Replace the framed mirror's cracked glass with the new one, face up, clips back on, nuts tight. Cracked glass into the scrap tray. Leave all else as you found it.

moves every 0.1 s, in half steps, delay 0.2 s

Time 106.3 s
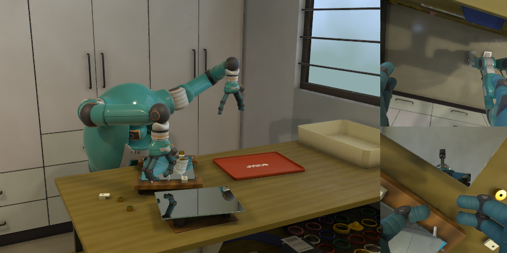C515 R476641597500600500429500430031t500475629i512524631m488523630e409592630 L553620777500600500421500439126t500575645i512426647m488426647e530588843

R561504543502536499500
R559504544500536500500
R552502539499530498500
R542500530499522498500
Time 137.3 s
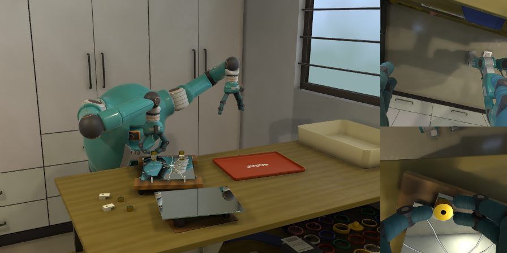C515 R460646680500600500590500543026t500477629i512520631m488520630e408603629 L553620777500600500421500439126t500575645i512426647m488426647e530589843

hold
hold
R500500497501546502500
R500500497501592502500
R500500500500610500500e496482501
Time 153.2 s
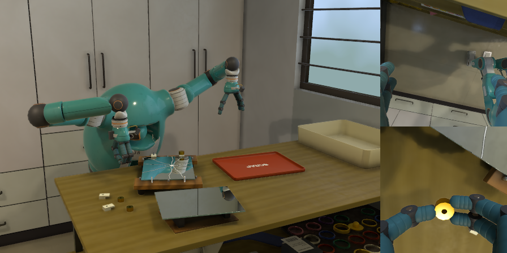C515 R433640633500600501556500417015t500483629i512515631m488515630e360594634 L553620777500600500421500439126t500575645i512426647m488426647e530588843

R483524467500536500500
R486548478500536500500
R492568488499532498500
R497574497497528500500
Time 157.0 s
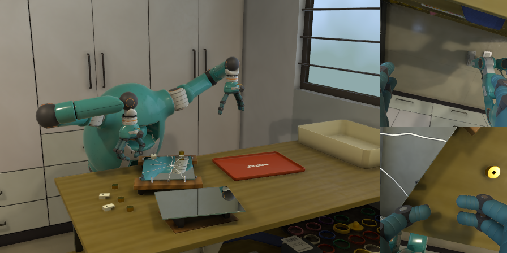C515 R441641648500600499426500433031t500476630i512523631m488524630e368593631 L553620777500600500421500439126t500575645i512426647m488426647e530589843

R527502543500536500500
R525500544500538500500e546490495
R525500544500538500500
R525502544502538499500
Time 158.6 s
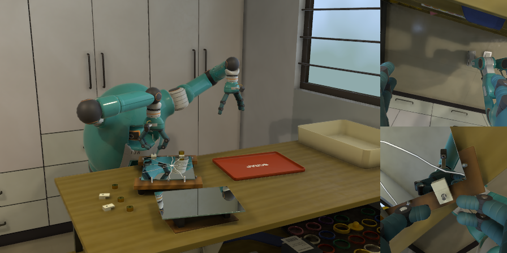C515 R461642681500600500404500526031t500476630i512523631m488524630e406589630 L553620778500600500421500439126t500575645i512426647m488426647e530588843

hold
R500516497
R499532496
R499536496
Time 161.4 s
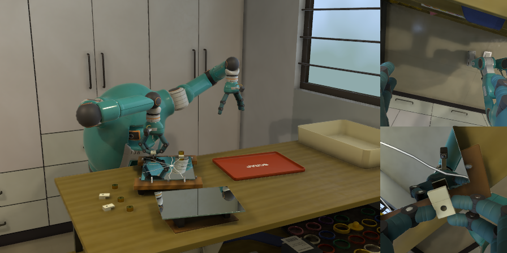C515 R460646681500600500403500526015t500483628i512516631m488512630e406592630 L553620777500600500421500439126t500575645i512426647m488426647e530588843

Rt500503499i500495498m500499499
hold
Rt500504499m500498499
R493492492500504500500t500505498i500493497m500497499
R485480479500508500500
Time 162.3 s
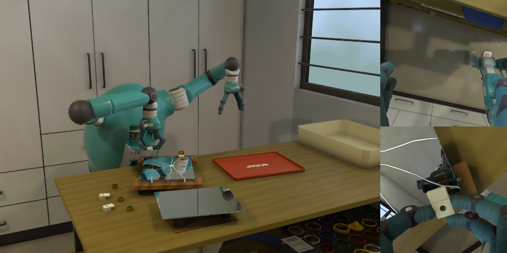C515 R456640674500600500406500535014t500482629i512516631m488510629e399589629 L553620778500600500421500439126t500575645i512426647m488426647e530588843

R427500412500532500500t500503499e381500518
R422500419498532501500m500501501e386498527
R416500427498532501500e391490539
R411500434498532501500t500502499i500495498
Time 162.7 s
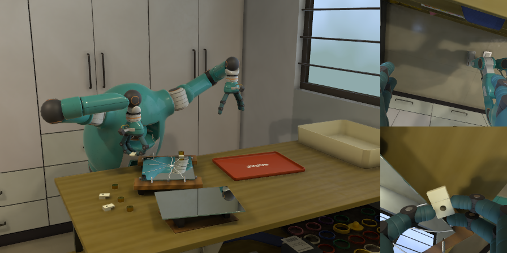C515 R441640655500600500417500556014t500482629i512516631m488511630e373589631 L553620777500600500421500439126t500575645i512426647m488426647e530589843

R407500438500532500500
R405500439500530500500i500496498
R416514448498528501500m500501500
R439540463498526501500
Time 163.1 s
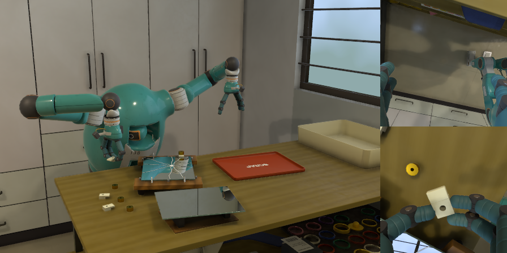C515 R422640640500600500432500574015t500482629i512515632m488511630e350587641 L553620777500600500421500439126t500575645i512426647m488426647e530589843

R468562478498522501500
R487576490498518501500
R497574497500514500500
R501558502500510500500i500495498
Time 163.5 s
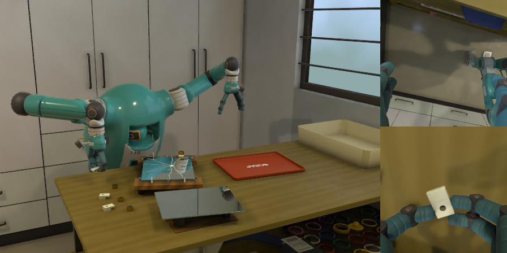C515 R412650633500600500447500585015t500482629i512515631m488512630e339586650 L553620777500600500421500439126t500575645i512426647m488426647e530589843

R500540503
R500528500m500499500
R500516500t500501500i500498499
R500506500t500501500i500500501m500501500
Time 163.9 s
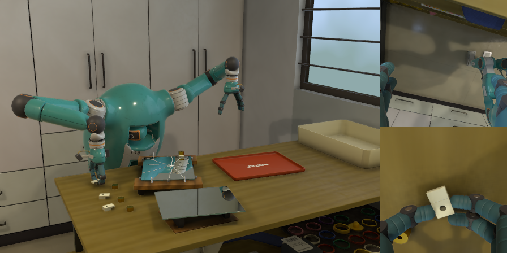C515 R411661634500600500452500588015t500482629i512515632m488512630e340588648 L553620777500600500421500439126t500575645i512426647m488426647e530589843

Rt500499500i500502500m500502500
Rt500497500i500503500m500504500
Rt500496500i500505500m500505500
Rt500492501i500509500m500509500
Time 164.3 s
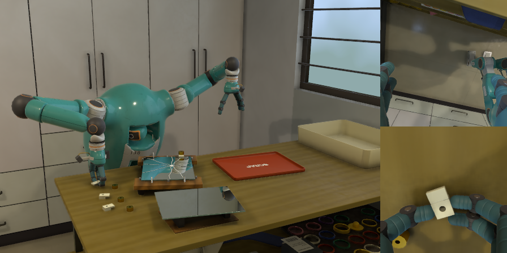C515 R412662633500600500452500588017t500481629i512516631m488513630e340588648 L553620777500600500421500439126t500575645i512426647m488426647e530589843

Rt500495500i500510500m500508500
Rt500496502i500509501
Rt500498501m500503501
hold
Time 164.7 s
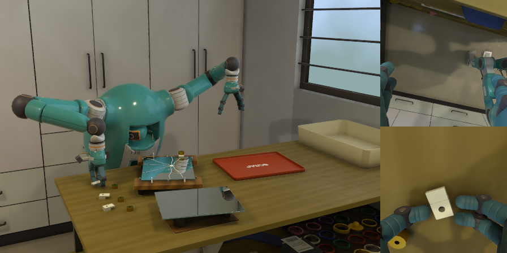C515 R411663634500600500452500588030t500475629i512523630m488521630e340588648 L553620777500600500421500439126t500575645i512426647m488426647e530589843

R500502500
Ri500501501
hold
Ri500500501m500501500
hold
R500490500500502500500t500501500i500499501
R500468500t500503499i500499500m500499500
R502440499500508500500t500505498i500497499m500497499
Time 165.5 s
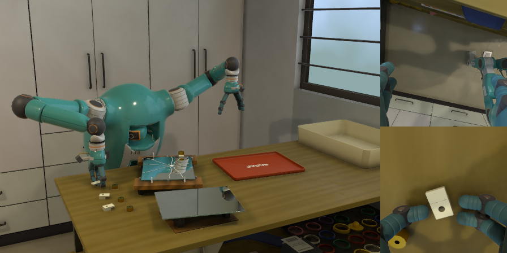C515 R411662634500600500452500588034t500473630i512526631m488523630e340588648 L553620777500600500421500439126t500575645i512426647m488426647e530589843

R502418499500514500500t500501500i500498500m500500501
R514414507500520500500t500498500i500501500m500502500
R534428521500526500500t500497501i500501500
R560452536502528499500m500502500
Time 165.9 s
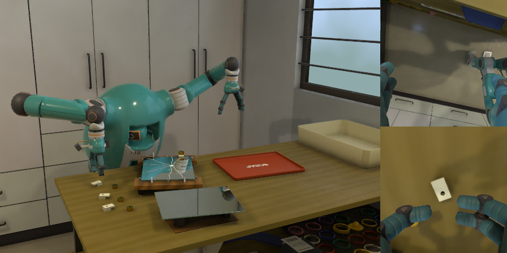C515 R412648633500600500459500591029t500477629i512524631m488522630e339586650 L553620777500600500421500439126t500575645i512426647m488426647e530589843

R580480547502526499500e571508447
R589498555501524502500e589506441
R594500557501526502500
R594502557500526500500
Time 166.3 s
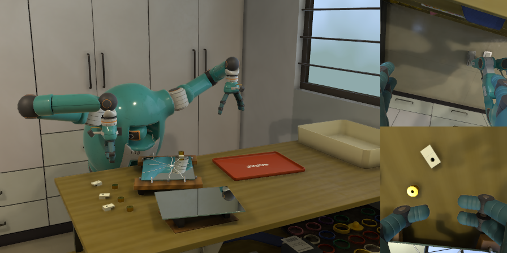C515 R425640642500600500477500597033t500474629i512525630m488524630e348587642 L553620777500600500421500439126t500575645i512426647m488426647e530589843

R594502557502526499500
R594502557502526499500
R592502558500528500500
R591500556500526500500e618494493
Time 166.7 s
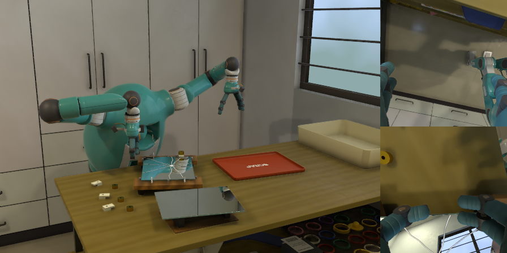C515 R445640654499600500496500600033t500474629i512525630m488524630e371589631 L553620777500600500421500439126t500575645i512426647m488426647e530589843

R594500557500526497500e613492503
R592500555500526497500e610494511
R589502555500526500500e608496518
R589502555500526500500e606492528
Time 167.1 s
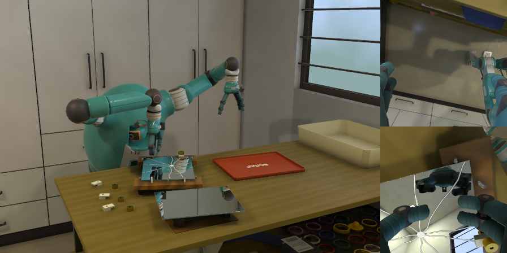C515 R465640666500600500516500599033t500474629i512525630m488524630e397588629 L553620777500600500421500439126t500575645i512426647m488426647e530589843

R589502555500526497500
R579502548500522497500
R558500534500516497500
R535500520500510500500
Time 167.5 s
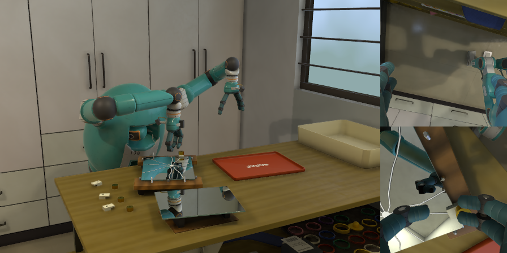C515 R484641678499600500534500594033t500474629i512525630m488524630e420587635 L553620777500600500421500439126t500575645i512426647m488426647e530589843

R513500510500504500500
hold
hold
hold
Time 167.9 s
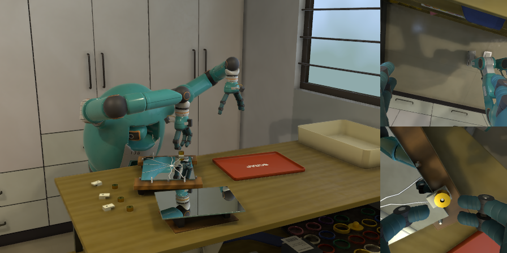C515 R490641682499600500540500592033t500474629i512525630m488524630e429587639 L553620777500600500421500439126t500575645i512426647m488426647e530589843

hold
R497512500t500502500i500499500m500499500
R494522500t500505499i500497499m500497499
R494526500t500502500i500499500m500499500
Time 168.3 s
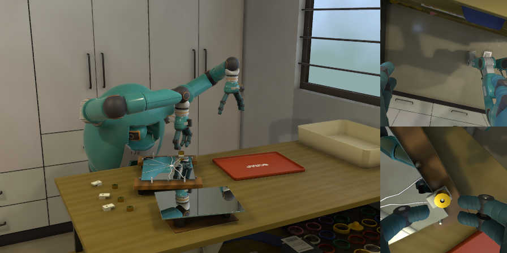C515 R490641682500600500540500592033t500474630i512525630m488524630e429587639 L553620777500600500421500439126t500575645i512426647m488426647e530589843

R499524498t500503499i500497499m500497499
R500514500t500498500i500500501m500500501
Rt500501500i500499500m500499500
R500500500t500499501i500500501m500500501
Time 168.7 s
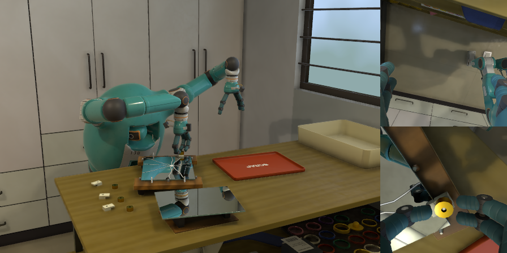C515 R489646682500600500540500592028t500478629i512523630m488522630e429589638 L553620777500600500421500439126t500575645i512426647m488426647e530589843

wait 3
R500502500
Rt500504500i500495500m500495500
Rt500505500
Ri500495500m500495500
Rt500501500i500495500m500495500
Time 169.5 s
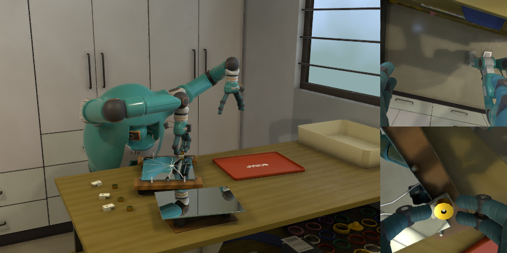C515 R489647682500600500540500592027t500477630i512522631m488521631e429590638 L553620777500600500421500439126t500575645i512426647m488426647e530589843

Rt500498500i500495500m500495500
R501502502i500495500m500495500
Ri500495500m500500499
Rt500504498i500498498m500498498
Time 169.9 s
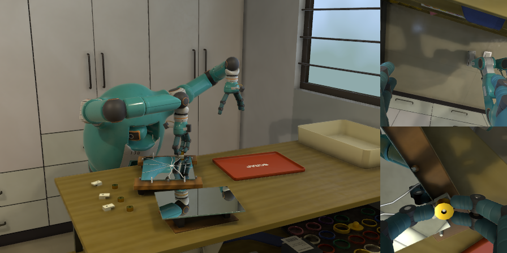C515 R489646682500600500540500592019t500480630i512515631m488516631e429590638 L553620777500600500421500439126t500575645i512426647m488426647e530589843

R499500498t500511495i500495496m500494496
Rt500516492i500490494m500489495
Rt500513493i500491494
Rt500513493i500489494m500488494
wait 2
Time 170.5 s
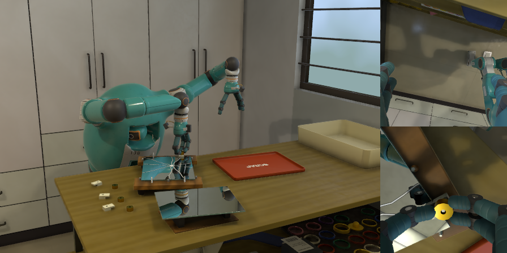C515 R490647682500600500540500592016t500482629i512513631m488515631e429590638 L553620777500600500421500439126t500575645i512426647m488426647e530589843

R500500500500454500500
R500500500500408500500
R498500501497390500500i500488493m500488494
R498500501497398500500i500488494m500489495
R498500501498434501500
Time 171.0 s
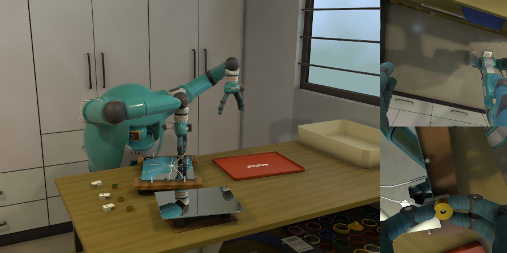C515 R490647682500600501498499600015t500482629i512514631m488514630e429592638 L553620777500600500421500439126t500575645i512426647m488426647e530589843

R500500500500474500500t500514492i500487493m500487494
Rt500516491i500486492m500486493
Rt500513492i500488493m500489494
R500500500498494501500t500513493
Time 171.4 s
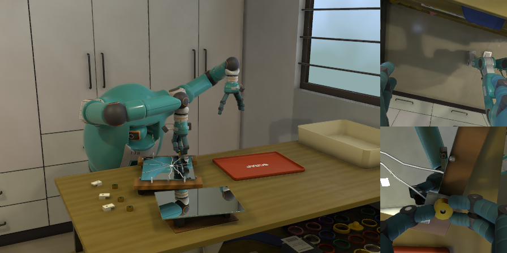C515 R490647682500600501460499592015t500481629i512514631m488514631e429594638 L553620777500600500421500439126t500575645i512426647m488426647e530589843

R498500501498458501500
R498500501499418498500
R498500501499398498500
R498500501500394500500t500514492i500487493m500488494
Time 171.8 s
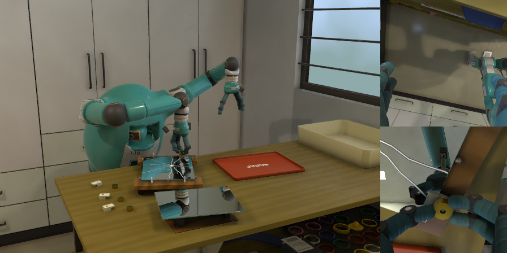C515 R490647682500600500442499581015t500481630i512513631m488514631e429594638 L553620777500600500421500439126t500575645i512426647m488426647e530589843

R500500503498394501500t500516490i500486492m500486493e504504502
R500500503499394498500t500518489i500485491m500485492
R500500503499394498500
R500500503500394500500i500484490
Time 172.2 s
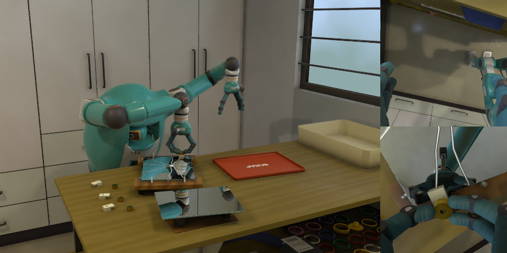C515 R489646682499600500401499517015t500481629i512513631m488514631e430596638 L553620777500600500421500439126t500575645i512426647m488426647e530589843

R500500503500394500500
R500500503500394500500
R498500504500394500500
R498500504502394499500
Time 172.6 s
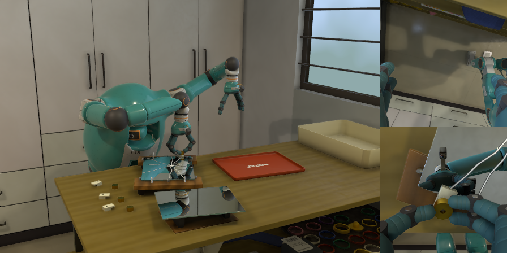C515 R490646682499600500418499443015t500482630i512513631m488514631e430598638 L553620777500600500421500439126t500575645i512426647m488426647e530588843

R498500504502394499500
R498500504500394500500
R498500504500394500500
R498500504502394499500
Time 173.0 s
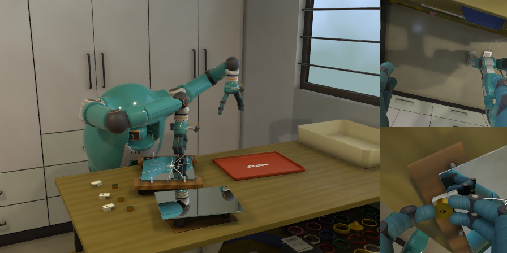C515 R490646682500600500482500402015t500482630i512514631m488514631e431601638 L553620777500600500421500439126t500575645i512426647m488426647e530588843

R498500504503394500500
R498500504501394502500e499502498
R497500503500394500500e497482500
R497500503500394500500e493478498
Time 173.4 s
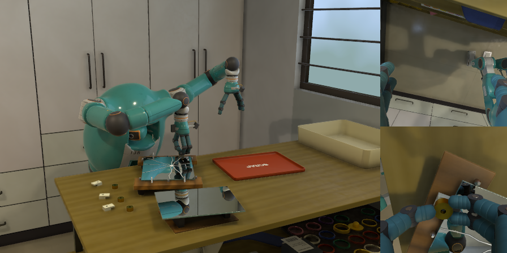C515 R490646682500600500556500417015t500482630i512514631m488514631e431603638 L553620777500600500421500439126t500575645i512426647m488426647e530588843

R497500503501394502500
R497500503501394502500
R497500503501394502500
R497500503500400503500t500513492i500487492m500488494
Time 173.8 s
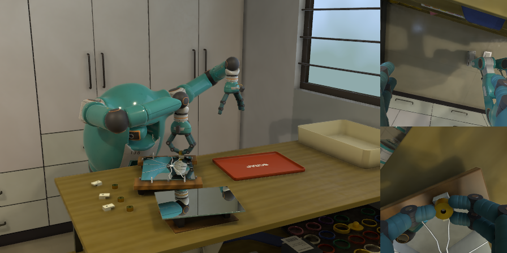C515 R490646682501600500598499480015t500482630i512514631m488514631e431600637 L553620777500600500421500439126t500575645i512426647m488426647e530589843

R497500503500438503500t500505498i500495498m500496498
R497502503501476502500t500499500i500501500m500501500
Rt500498500i500502500m500502500
Rt500496500i500504500m500503500
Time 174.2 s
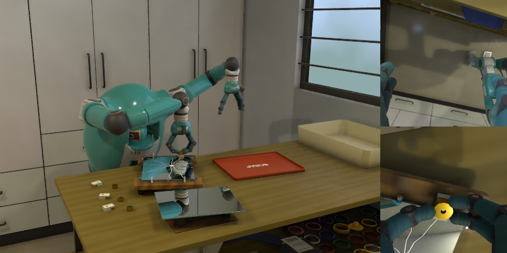C515 R490646682500600500593500536016t500481630i512514631m488515631e431602637 L553620777500600500421500439126t500575645i512426647m488426647e530589843

Rt500495500i500505500m500504500
Rt500495500i500507500m500507500
Rt500498499m500506499
Ri500504499m500503499
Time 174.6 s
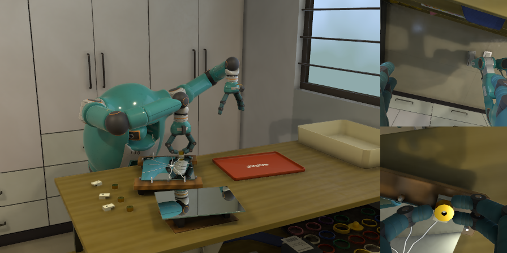C515 R489647682500600500593500537024t500477630i512518631m488519631e431602637 L553620777500600500421500439126t500575645i512426647m488426647e530589843

Rt500501500
hold
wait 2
R500498500500546500500
R500498500500592500500
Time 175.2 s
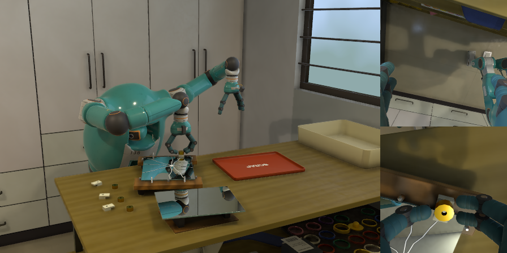C515 R489647682500600500593500537029t500476629i512523630m488523631e431602637 L553620777500600500421500439126t500575645i512426647m488426647e530589843

R502500499500612500500e496488498
R502500499500614500500
R500500500500612500500
R500500500500612500500
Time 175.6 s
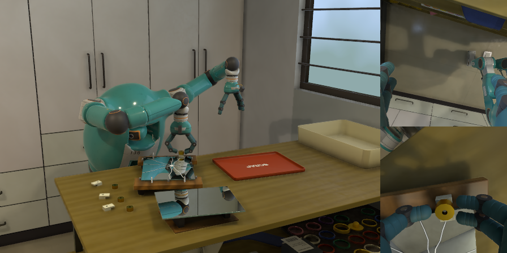C515 R490646682500600500599500484029t500477630i512523630m488523631e431601637 L553620777500600500421500439126t500575645i512426647m488426647e530589843

R500500500500612500500e497488500
R500500500500612500500
R500500500500612500500
R500500500500610500500
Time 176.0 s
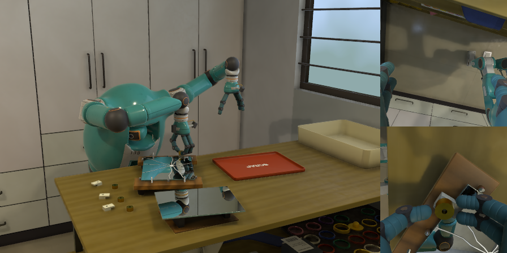C515 R490646682500600500555500416029t500477630i512523630m488523631e430599638 L553620777500600500421500439126t500575645i512426647m488426647e530589843

R500500500500612500500e498484501
R500500500500614500500
R499500498500612500500
R502498499500610500500
